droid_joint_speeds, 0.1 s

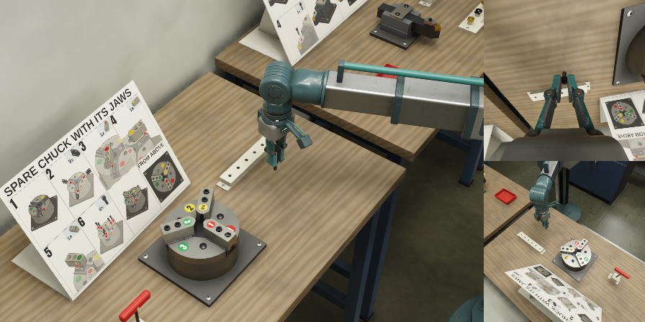R joints 65 90 127 125 0 -90 35, 352 -644 125, 0 0 -100, 98 -18 -1, 11. Torso joints 687. Base. Camera 1376 56 1390, -55 -43 -72, -61 79 -1

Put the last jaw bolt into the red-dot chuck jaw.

[-0.35, 0.10, 0.034, 0.035, 0.00, -0.10, 0.35, 1.00, 0.000, 0.000, 0.000, 0.00]
